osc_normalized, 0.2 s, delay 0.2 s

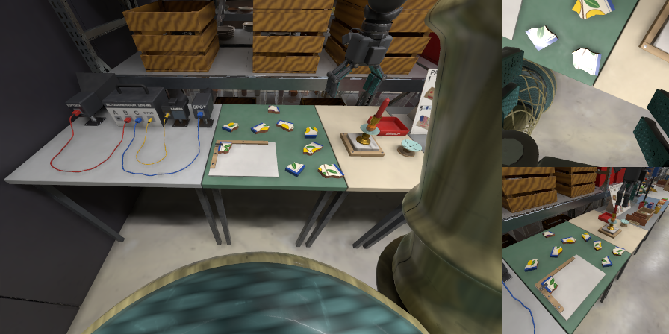R 619 -386 320, -1 -1 -100, -2 -100 1, 112. Camera 128 -11 576, 66 -9 -74, -14 -99 0

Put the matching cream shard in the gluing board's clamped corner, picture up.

[0.154, 0.066, -0.100, -0.030, 0.020, -0.095, -1.00]
